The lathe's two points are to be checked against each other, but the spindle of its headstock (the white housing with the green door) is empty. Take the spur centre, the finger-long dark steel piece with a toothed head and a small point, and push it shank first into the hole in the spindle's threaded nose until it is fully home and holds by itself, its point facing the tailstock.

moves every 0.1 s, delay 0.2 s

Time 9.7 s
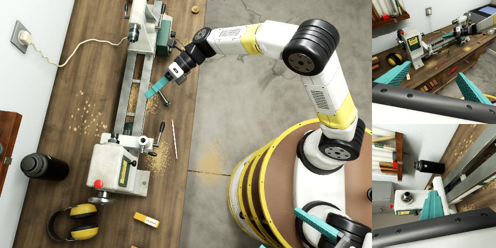C575 R464738340425535444504587548000e574659342 L550672238439558553574520564110e674661191

R507504502504504497514
R514510504509508494528
R519515505513511492500
R521520506515514491540
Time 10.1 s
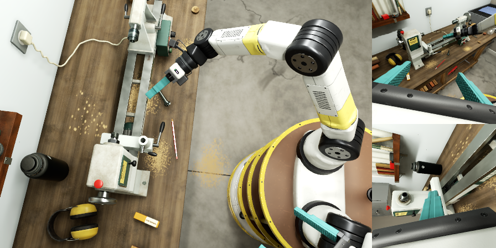C575 R467740341424542451511584554000e577655339 L550672238439558553574520564110e674661191

R520524507517515490540
R519526507517515489536
R518526506517515489500
R517526506517515490500
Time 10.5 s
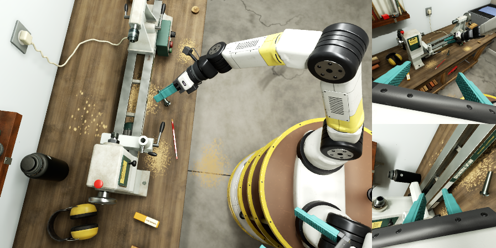C575 R474749343423559476532568566050e584649333 L550672238439558553574520564110e674661191

R514524504514513491500
R512522502512511491500
R510520503511510492500
R509520503512510493500
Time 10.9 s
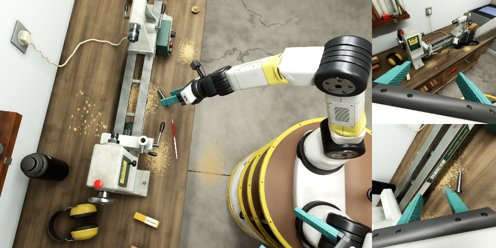C575 R482762346432573509557544570055e582646319 L550672238439558553574520564110e674661191

R509520504513511493500
R507520504514512492500
R507523504516514491500
R504525503515513492500
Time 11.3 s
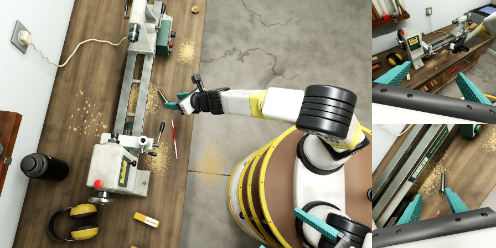C575 R486770347443577530570526566055e573650299 L550672238439558553574520564110e674661191

R500525501511508495500
R499522501506504498500
R500512501
hold
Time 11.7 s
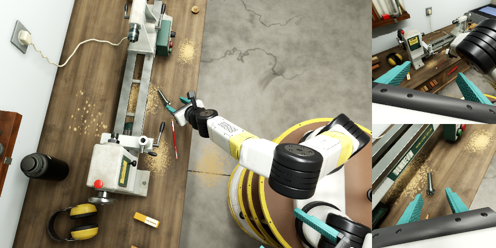C575 R487782348457574552582507557055e559670268 L550672238439558553574520564110e674661191

hold
hold
R493506502500500500488
R486513505
R484517509
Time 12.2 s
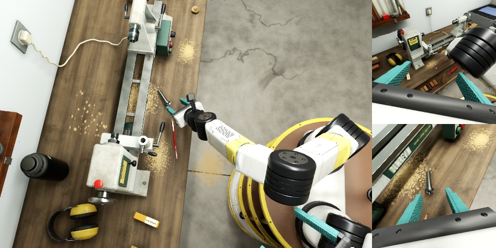C575 R487783348457574552582507557055e558671267 L550672238439558553574520564110e675661191

R485518510
R489515509499501501500
R493510507e490513503
R497505504500500500500e494509499
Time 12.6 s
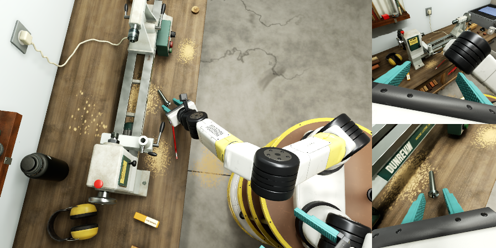C575 R479791352458574553582506557043e550679271 L550672238439558553574520564110e674661191

Re498503500
hold
R501499501500500500460
R501499501500500500460
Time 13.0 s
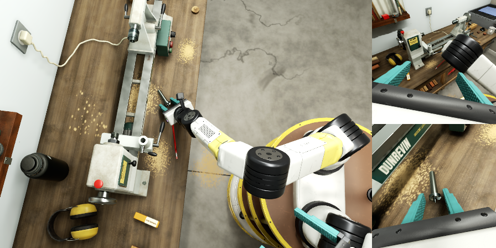C575 R477793353458574553582507556043e548682271 L550672238439558553574520564110e675661191

R501499500500500501460
R501499500500500501463
hold
hold
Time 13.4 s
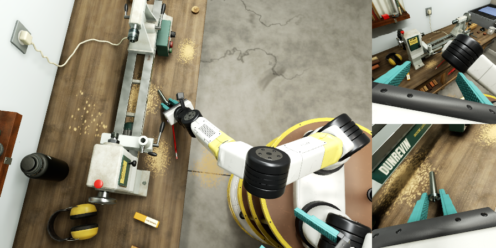C575 R477793353458574553582507556027e548682270 L550672238439558553574520564110e674661191

hold
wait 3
R508490507
R514480513501498500500
R514475515504491501500e508497487
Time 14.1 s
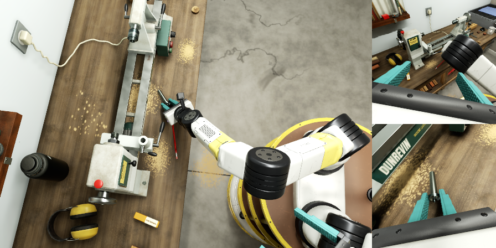C575 R477793353458574553582507556027e549682270 L550672238439558553574520564110e674661191

R511474513508485502500e504517467
R508473510511482504500e500528463
R505471508512480505500e497530471
R503470507512479504500e495526482
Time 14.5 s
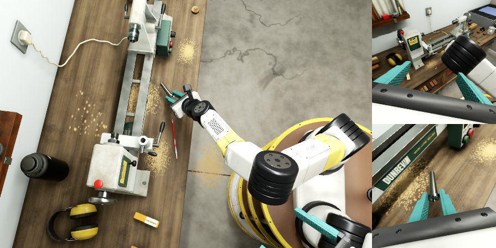C575 R483784359450570551574504567027e552681265 L550672238439558553574520564110e674661191

R502471505512479504500e493521492
R500471502511480504500e492516499
R498470501511480504500
R495471499511479504500e491501514
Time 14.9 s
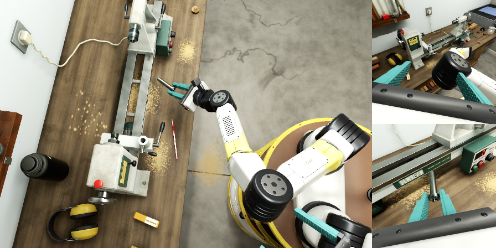C575 R484769361429557542546493589027e549693256 L550672238439558553574520564110e674661191

R494471497511479504500e492495520
R492471495511479504500
R490472494511479505500
R488474492510479505500
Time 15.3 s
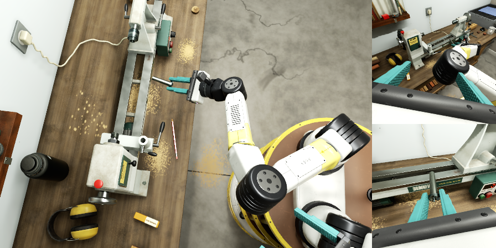C575 R481756360415547525517478596027e546692263 L550672238439558553574520564110e674661191

R488475490510479504500e491500519
R487475488511479504500e492502518
R486477488511480504500e492502518
R485478487511480504500e492502519
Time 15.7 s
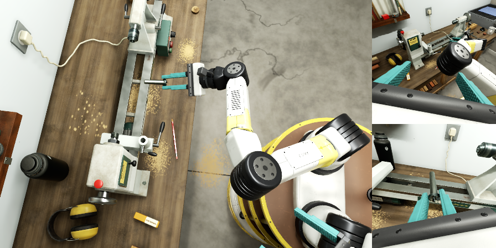C575 R477746356408540506491464593027e543691269 L550672238439558553574520564110e674661191

R485479485511479504500
R485482484510479504500e498491523
R484483484510479504500e503480527
R484483484511479504500e505478527
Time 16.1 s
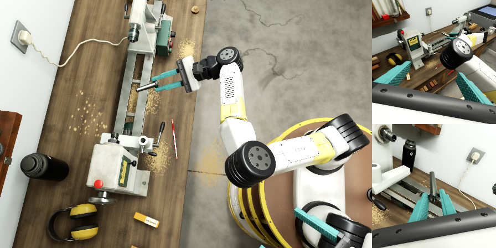C575 R469736349409536480463446575027e540690279 L550672238439558553574520564110e675661191

R484485483511480504500e506480527
R483487483510480504500e503487525
R483488482510480504500e501493524
R483490482511479504500e499497523
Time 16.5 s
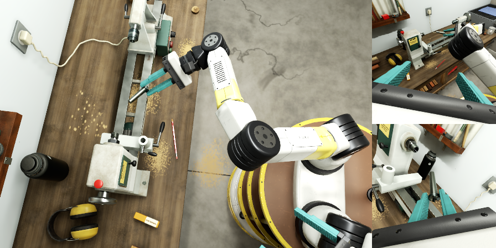C575 R462730342415536460447434553027e542683288 L550672238439558553574520564110e675661191

R483492482511479504500e498500524
R483494482511480504500e497503524
R483495482510482504500e496505523
R483497483506488503500e498504516
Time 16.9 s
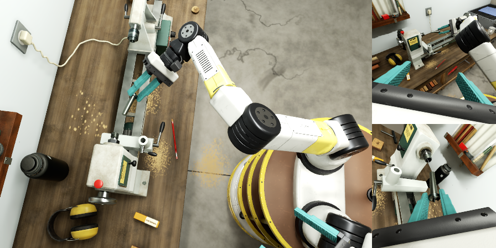C575 R453726334430540441438424522027e542681299 L550672238439558553574520564110e675661191

R484498486502495502500e498504507
R491499492
hold
hold
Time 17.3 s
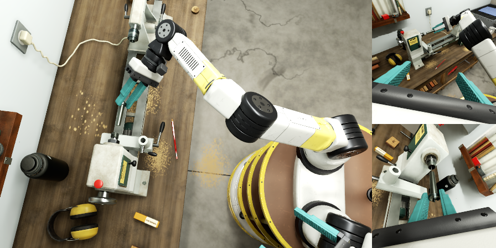C575 R445725327441544433439421502027e541683305 L550672238439558553574520564110e675661191

R501498500
hold
R502499498
R502499495
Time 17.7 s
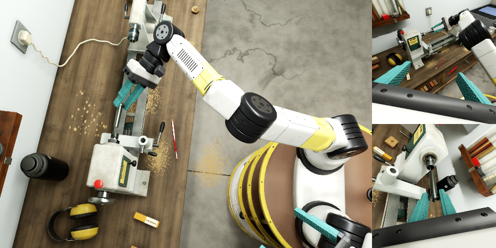C575 R445725326440544433439420502027e541683305 L550672238439558553574520564110e675661191

R502498493
R502499492
R501499492
R500499492
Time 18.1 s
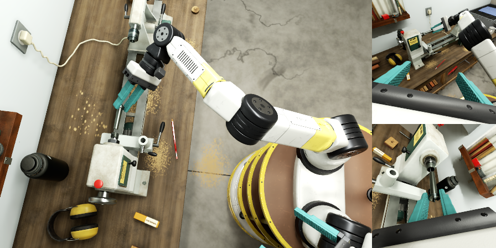C575 R445725324440544433439420502027e542682304 L550672238439558553574520564110e675661191

R500499493
R500499492
hold
hold
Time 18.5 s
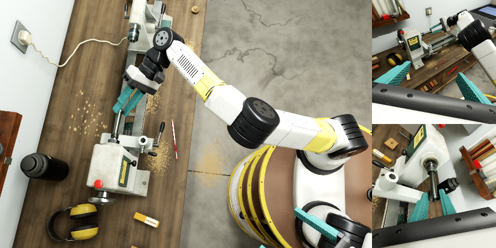C575 R444725320440544433439420502027e542681300 L550672238439558553574520564110e675661191

hold
hold
R500498489
R499498478e502499483
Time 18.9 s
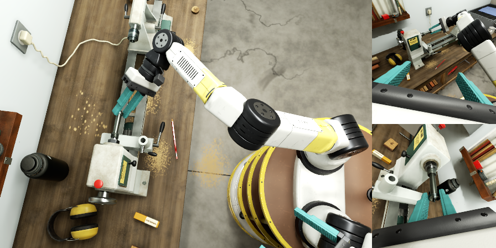C575 R444725319440544433439421502027e542681300 L550672238439558553574520564110e675661191

R499499473e502499480
R498499474e503498482
R499499479
R500499486500500500515
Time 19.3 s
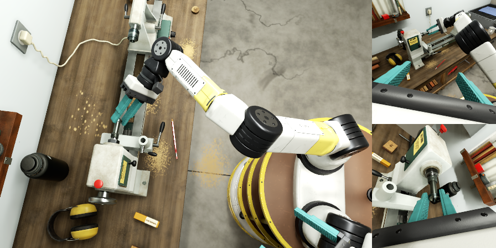C575 R444725312440544433439420502027e543680294 L550672238439558553574520564110e675661191

R501499493
hold
hold
R501499502500500501500
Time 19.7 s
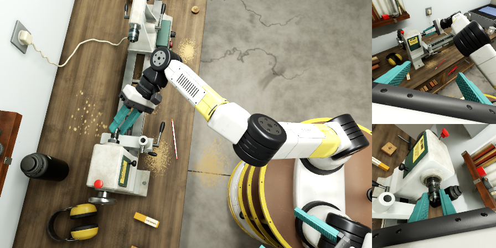C575 R443725305440544433439421502039e545679289 L550672238439558553574520564110e675661191

R500500508501500508500
R499500513501500515500
R499500514502500517500e495506505
R499499513502500518500e495508504
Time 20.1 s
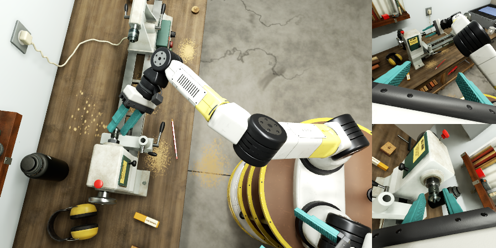C575 R442725307437539433446416501042e545679291 L550672238439558553574520564110e675661191

R500499510502500518500e495507504
R501500507502500517500e495507504
R501500504501500510500
hold
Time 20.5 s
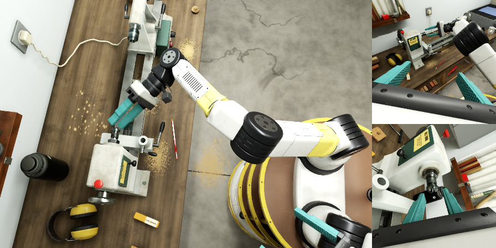C575 R442725312428523434471404498042e543681292 L550672238439558553574520564110e675661191

hold
R501499500500500500470
hold
hold
hold
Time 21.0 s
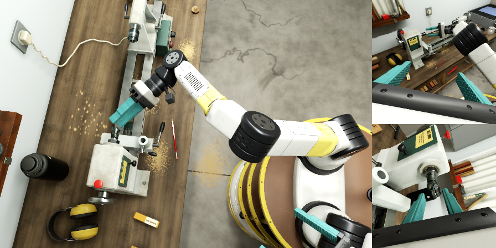C575 R442726312427519434477403498042e542682292 L550672238439558553574520564110e675661191

hold
hold
R501499499
R501499494
R500500488
